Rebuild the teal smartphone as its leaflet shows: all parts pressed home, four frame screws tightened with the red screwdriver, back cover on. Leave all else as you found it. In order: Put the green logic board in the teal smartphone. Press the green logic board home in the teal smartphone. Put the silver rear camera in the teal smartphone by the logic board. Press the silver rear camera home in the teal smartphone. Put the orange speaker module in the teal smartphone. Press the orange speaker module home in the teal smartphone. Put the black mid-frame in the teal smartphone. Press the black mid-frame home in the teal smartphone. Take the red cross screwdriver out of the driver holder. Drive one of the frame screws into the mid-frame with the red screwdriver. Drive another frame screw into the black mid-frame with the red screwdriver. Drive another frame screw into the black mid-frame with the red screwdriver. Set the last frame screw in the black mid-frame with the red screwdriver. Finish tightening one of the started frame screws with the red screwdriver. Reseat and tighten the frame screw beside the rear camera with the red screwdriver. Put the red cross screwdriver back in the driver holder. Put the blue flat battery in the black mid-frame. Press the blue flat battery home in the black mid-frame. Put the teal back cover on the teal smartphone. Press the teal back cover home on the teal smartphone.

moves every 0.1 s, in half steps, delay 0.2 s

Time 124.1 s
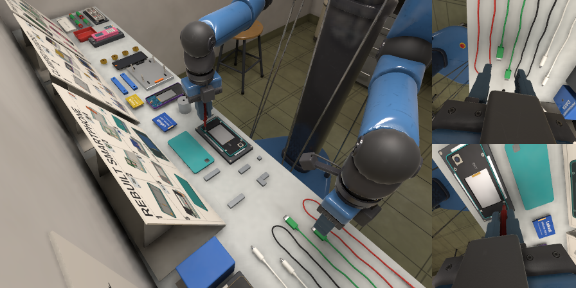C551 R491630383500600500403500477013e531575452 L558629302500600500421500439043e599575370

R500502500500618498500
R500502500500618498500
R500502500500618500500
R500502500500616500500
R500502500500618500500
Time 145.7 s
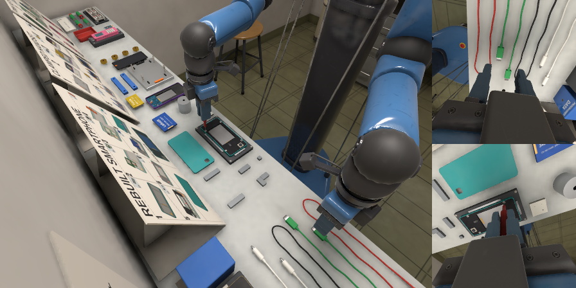C551 R491630383500600500477500597013e531575452 L558629302500600500421500439043e599575370

R500502500500618500500
R500502500500620500500
R500504500498620500500
R500502500498620500500
R500502500500620500500
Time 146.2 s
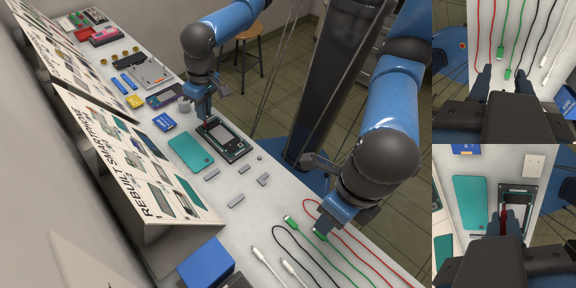C551 R491630383500600500584500554013e531575452 L558629302500600500421500439043e599575370

R500502500500620500500
R500502500500610502500
R500494500500568502500
R500486500500524500500
R500488500
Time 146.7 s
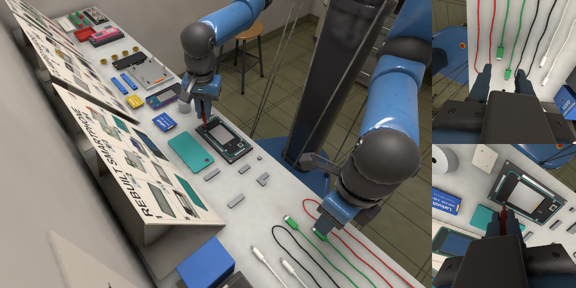C551 R491629383499600500596500471013e531575452 L558629302500600500421500439043e599575370

hold
hold
R502504500500450500500
R500508500500400500500
R500506500500384500500
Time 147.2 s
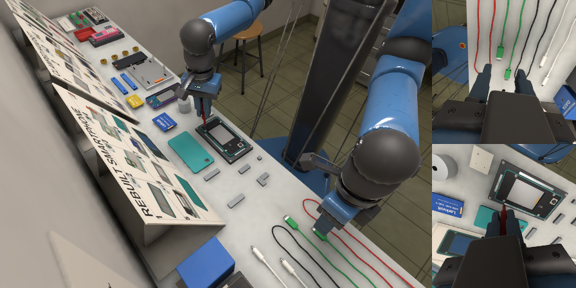C551 R491628383500600500599500485013e531575452 L558629302500600500421500439043e599575370

R500502500500384500500
R500500500500384500500
R500500500500386500500
R500498500500384500500
R500500500500392500500
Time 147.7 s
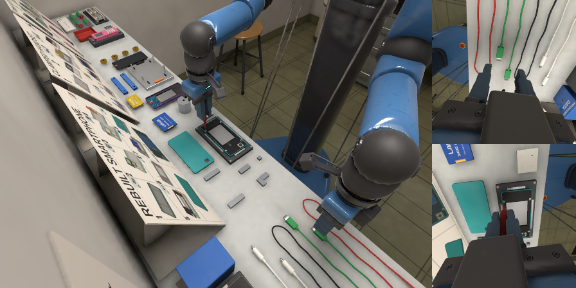C551 R491629383500600500548500587013e531575452 L558629302500600500421500439043e599575370

R500504500500432500500
R500508500500484500500
R500504500500546500500
R500502502500594500500
R500502502500616500500
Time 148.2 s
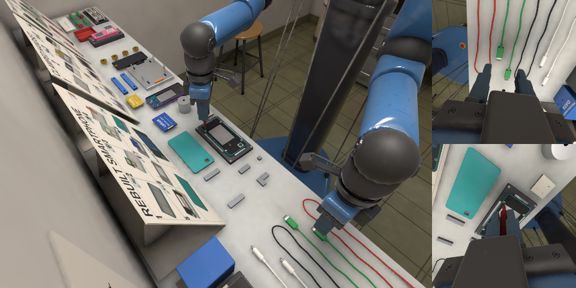C551 R491630383500600500534500594013e531575452 L558629302500600500421500439043e599575370

R500502500500620500500
R502502500500618500500
R502502500500610500500
R500494500500570500500
R500486500500526500500
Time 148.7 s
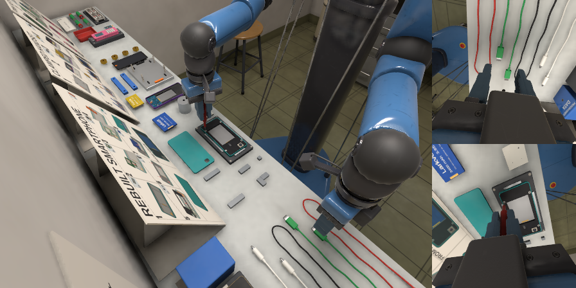C551 R491630383500600500597500525013e531575452 L558629302500600500421500439043e599575370

R500488500
hold
hold
R500504500500450500500
R500508500500400500500
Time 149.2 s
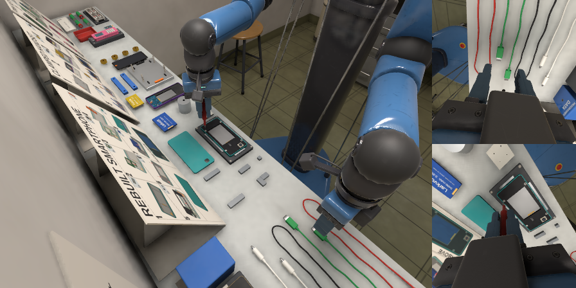C551 R491628383500600500599500514013e531575452 L558629302500600500421500439043e599575370

R500506500500384500500
R500502500500384500500
R500500500500382500500
R502498500500382500500
R502498500500384500500
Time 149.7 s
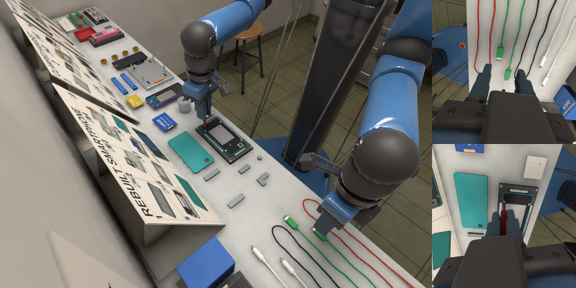C551 R491630383500600500538500593013e531575452 L558629302500600500421500439043e599575370

R500500500500392498500
R500504500500432498500
R500508500500484500500
R500506500500546502500
R500502502500594500500
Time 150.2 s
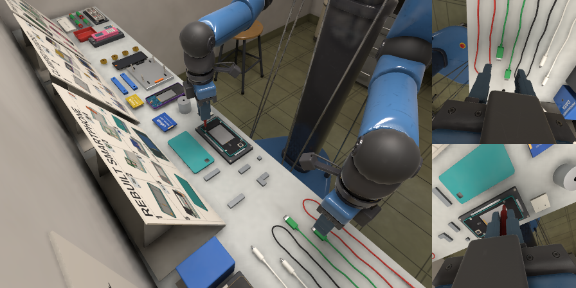C551 R491630383501600500467500594013e531575452 L558629302500600500421500439043e599575370

R500502502500614500500
R500502500500618500500
R500502500500618500500
R500502500500620500500
R500502500500620500500
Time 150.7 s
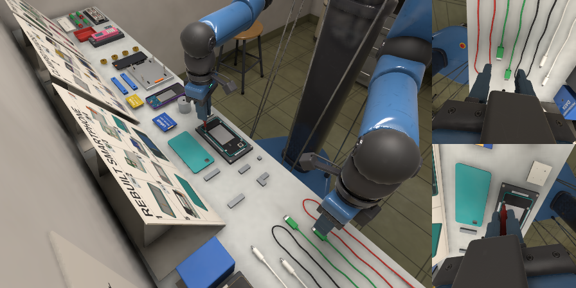C551 R491630383500600500562500579013e531575452 L558629302500600500421500439043e599575370

R500502500500618500500
R500502500500618500500
R500502500500610500500
R500494502500568500500
R500486502500524500500
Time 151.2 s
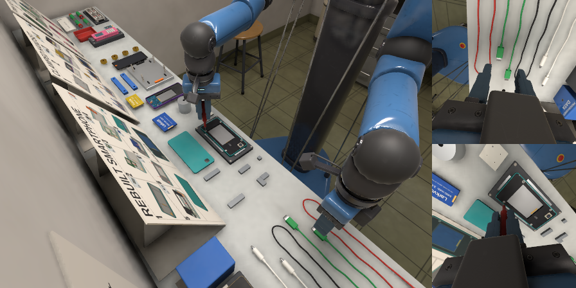C551 R491630383500600500598500481013e531575452 L558629302500600500421500439043e599575370

R500488500
hold
R502498500
hold
R500498502500498500500
R500490510500486500500
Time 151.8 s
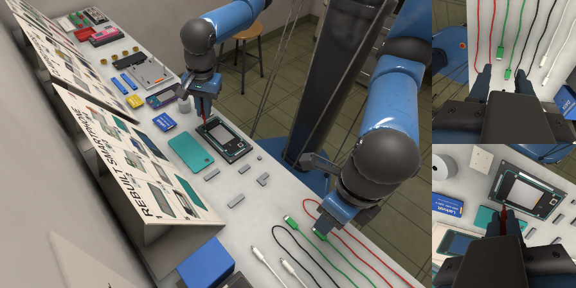C551 R491628383500600500596500471013e531575452 L558629302500600500421500439043e599575370

R500480518500470500500
R499482524500446500500
R500490529502426500500
R500496529502418500500
R500498527500416500500
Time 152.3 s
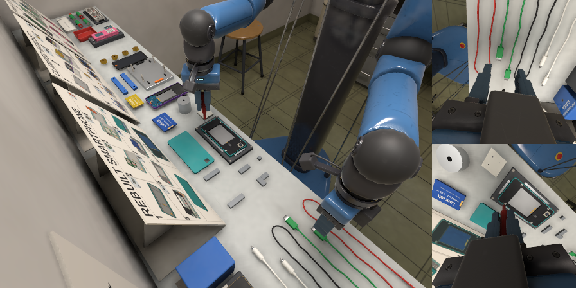C551 R491625389500600500598500518013e533575456 L558629302500600500421500439043e599575370

R499498524500416500500
R499498524500418500500
R499498522500418500500
R501500523500416500500
R501500525502416500500
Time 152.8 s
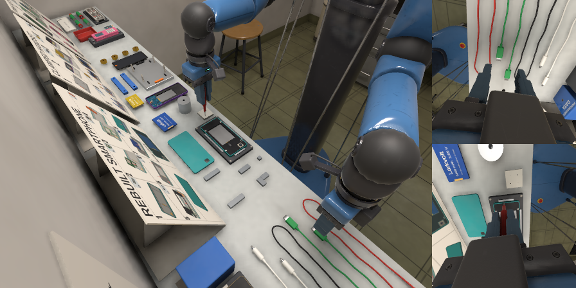C551 R491624395500600500563501578013e536575460 L558629302500600500421500439043e599575370

R499500522502418500500
R499500522500418500500
R499502524500416500500
R498502526500416500500
R500502527500416500500
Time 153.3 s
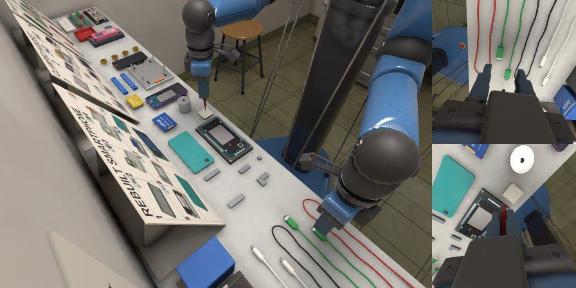C551 R491625402500600500480500598013e540574464 L558629302500600500421500439043e599575370

R500506529502418500500
R499512531502422500500
R501518523500450500500
R501520513500480500500
R501514506500494500500
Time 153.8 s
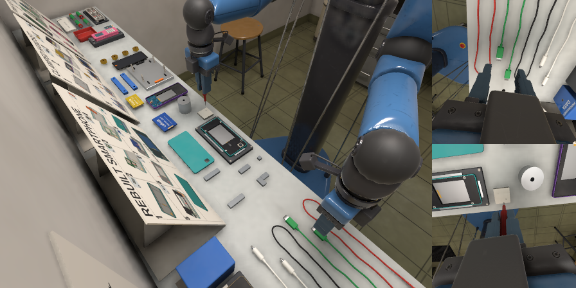C551 R491627409500600500428500569013e544574468 L558629302500600500421500439043e599575370

hold
hold
hold
R500508500
R500514500
R500516500
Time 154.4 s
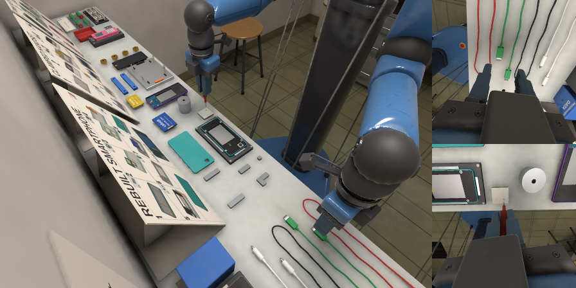C551 R491629409500600500426500567013e544574469 L558629302500600500421500439043e599575370

R500512500
R500506500
hold
hold
hold
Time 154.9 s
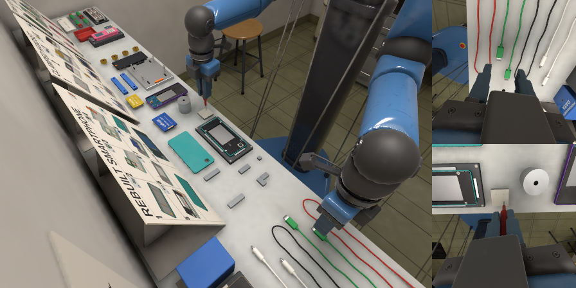C551 R491633409500600500426500567013e544574469 L558629302500600500421500439043e599575370

R503480497500498500500
R507464489500492500500
R515464479500462500500
R525474469500428500500
R528484465500414500500
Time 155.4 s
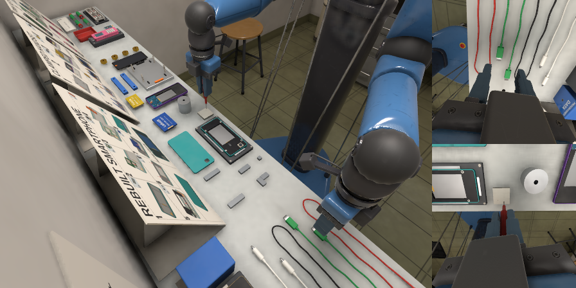C551 R493627407500600500418500557013e543574469 L558629302500600500421500439043e599575370

R526490467500414500500
R523494470500414498500
R521498470500414498500
R521500472500414500500
R523498472500412500500
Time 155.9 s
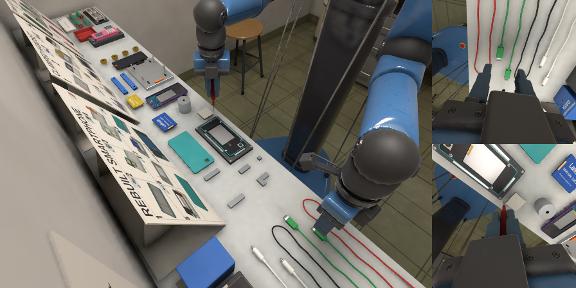C551 R499624398500600500402500478013e540574466 L558629302500600500421500439043e599575370

R520498474500412500500
R520500474498414500500
R520500474498414500500
R520498474500412500500
R520498474500412500500
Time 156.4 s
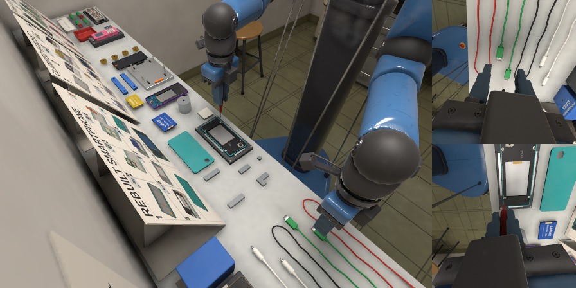C551 R505624390500600500451500413013e537575463 L558629302500600500421500439043e599575370

R520500474500414498500
R520500474500414498500
R521500472500414500500
R523500470498412500500
R525500469498412500500
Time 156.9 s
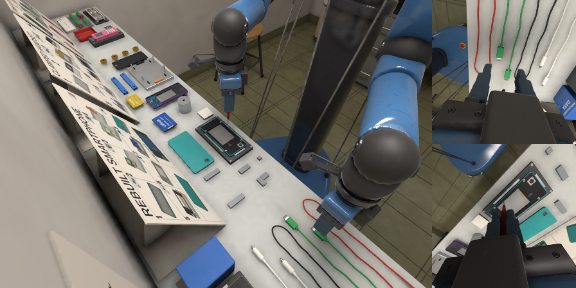C551 R510624384500600501524501403013e535575458 L558629302500600500421500439043e599575370

R526502467500414500500
R526504465500418500500
R523508470500438500500
R517510479498462500500
R508506490498482498500
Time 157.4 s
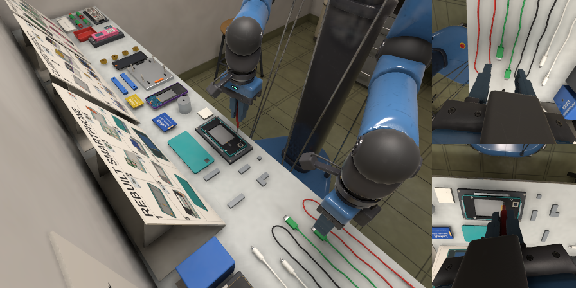C551 R517625375500600500586501449013e533575452 L558629302500600500421500439043e599575370

hold
R500498500500500500500
hold
R500500500
R500508500
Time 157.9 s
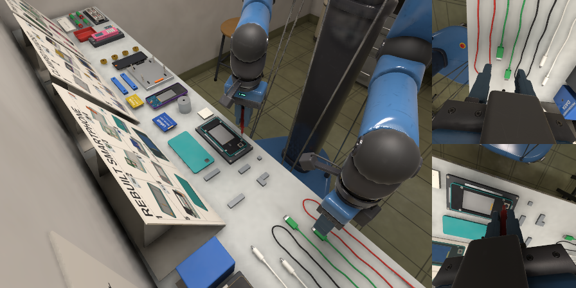C551 R519626372500600500592500460013e533575451 L558629302500600500421500439043e599575370

R500514502
R500514502
R500510502
R500504500
hold
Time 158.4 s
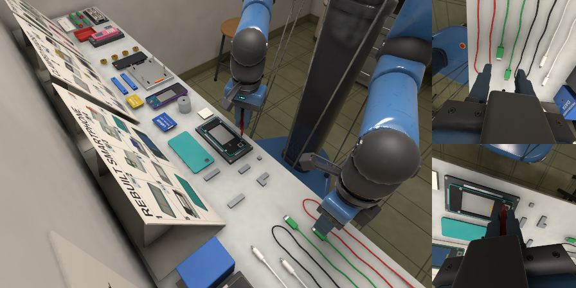C551 R518629373500600500592500460013e533575451 L558629302500600500421500439043e599575370

hold
R500504500
R500506500500508500500
R500506502500550500500
R500504502502594500500
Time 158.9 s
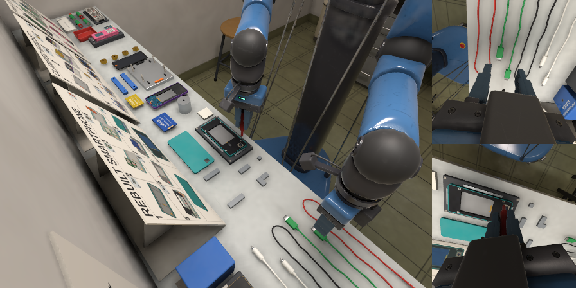C551 R519630372500600500591499458013e533575451 L558629302500600500421500439043e599575370

R500502502502614500500
R500502502502618500500
R500502502502618500500
R500502502502618500500
R500502500500618500500
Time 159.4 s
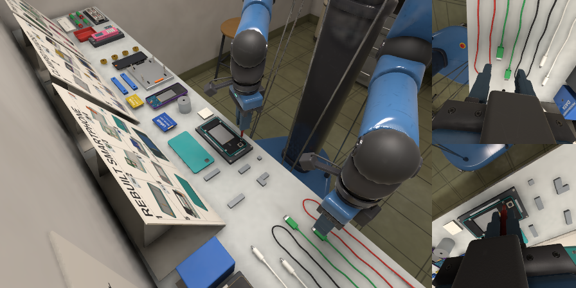C551 R519630372500600500512500401013e533575451 L558629302500600500421500439043e599575370

R500500500500618500500
R500500500500618500500
R500498500500618500500
R502498500500616500500
R502500500500618500500
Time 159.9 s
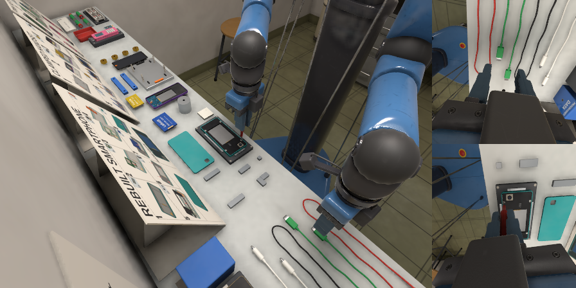C551 R518630372500600500416500446013e533575451 L558629302500600500421500439043e599575370

R500500500500618500500
R500500500500616500500
R500498500500616500500
R500498500500618500500
R500500500500618500500
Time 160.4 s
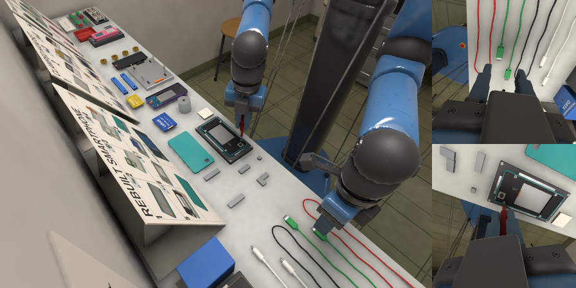C551 R519630373500600500415500552013e533575451 L558629302500600500421500439043e599575370

R500500500500618500500
R500500500500618500500
R500498500498616500500
R500498500498616500500
R500500500500618500500
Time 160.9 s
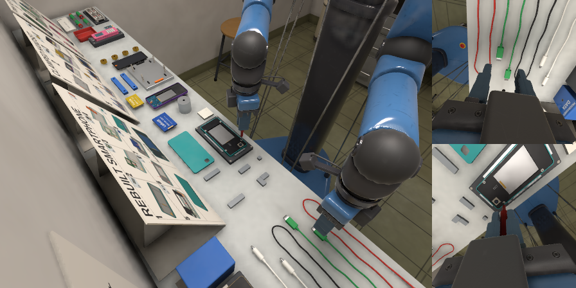C551 R518630372500600500521500598013e533575451 L558629302500600500421500439043e599575370

R500500500500618500500
R500500500500618500500
R500500500500618500500
R500498500500610500500
R500492502500568500500
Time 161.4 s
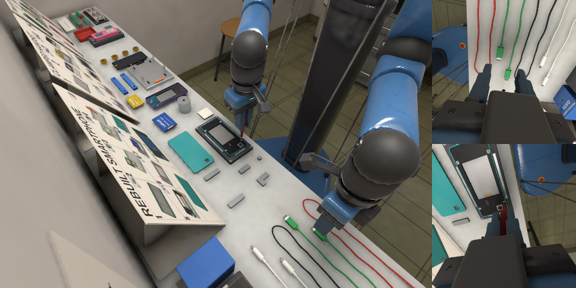C551 R518630372500600500597500524013e533575451 L558629302500600500421500439043e599575370

R500486502
R500488500500504500500
hold
hold
hold
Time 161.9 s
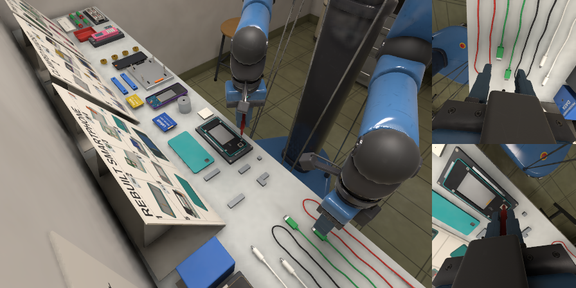C551 R518628372500600500600500503013e533575451 L558629302500600500421500439043e599575370

R500504500500450500500
R502508500500400500500
R502504500500384500500
R500500500500384500500
R500500500500382500500
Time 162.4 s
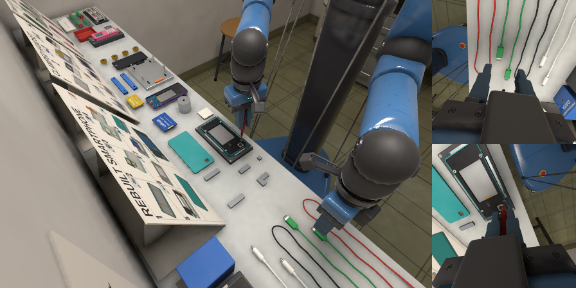C551 R519629372500600500581500559013e533575451 L558629302500600500421500439043e599575370

R500500500500382500500
R500498500500384500500
R500498500500384500500
R500500500500382500500
R500500500500382500500
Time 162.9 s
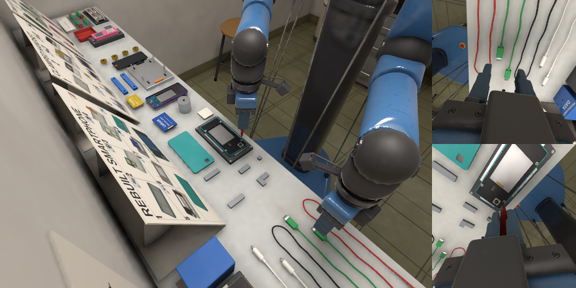C551 R519629372500600500482500598013e533575451 L558629302500600500421500439043e599575370

R500500500500382500500
R500500500500382500500
R500500502500382500500
R502498502500382500500
R502498500500382500500
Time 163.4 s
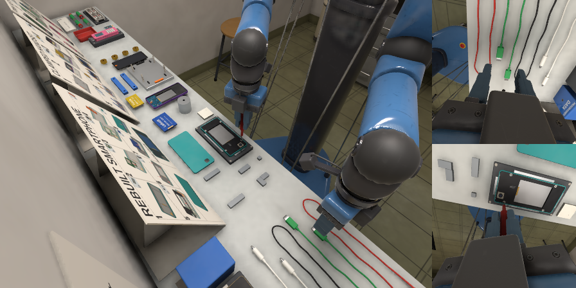C551 R518629372500600500404500526013e533575451 L558629302500600500421500439043e599575370

R500500500500382500500
R500500500500384500500
R500498500500384502500
R500498500500382502500
R500500500500382500500
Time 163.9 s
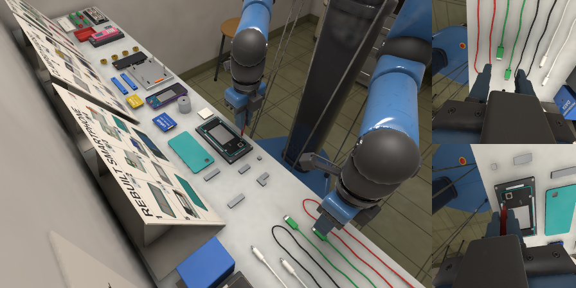C551 R519629373500600500434500425013e533575451 L558629302500600500421500439043e599575370

R500500500500382500500
R500500500500390500500
R500504500500432500500
R500508500500486500500
R500504500500546500500
